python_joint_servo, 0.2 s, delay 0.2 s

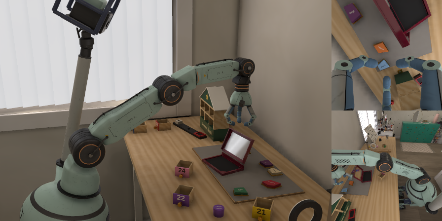R joints -10 41 31 -5 97 -119, 631 91 889, -4 -6 -100, -62 78 -2, 44, tips 0 -30 133, 26 15 133, -26 15 133. Torso joints 52. Base. Camera -24 -1342 1467, 21 93 -31, 97 -23 -1
arm.servo_j([-0.179, 0.715, 0.549, -0.094, 1.688, -2.073])
arm.gripper.move(0.044)
arm.move_thumb(0.000, -0.030, 0.133)
arm.move_index(0.026, 0.015, 0.133)
arm.move_middle(-0.026, 0.015, 0.133)
torso.move(0.052)
base.move(0.000, 0.000, 0.000)

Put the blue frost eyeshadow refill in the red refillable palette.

arm.servo_j([-0.218, 0.860, 0.469, -0.062, 1.579, -2.084])
arm.move_thumb(0.000, -0.031, 0.133)
arm.move_middle(-0.025, 0.015, 0.132)
